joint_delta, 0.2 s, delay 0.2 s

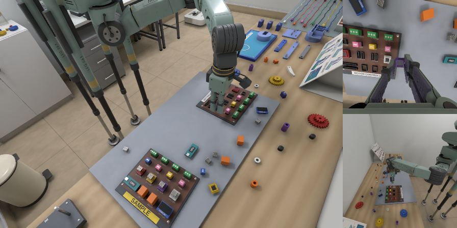R joints -49 105 92 98 75 86 -54, 745 -9 83, 0 0 -100, 9 -100 0, 21. Torso joints 613. Base. Camera 931 -441 570, -47 47 -75, 78 61 -10

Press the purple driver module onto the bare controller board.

R411488497514513505647490 B500500500
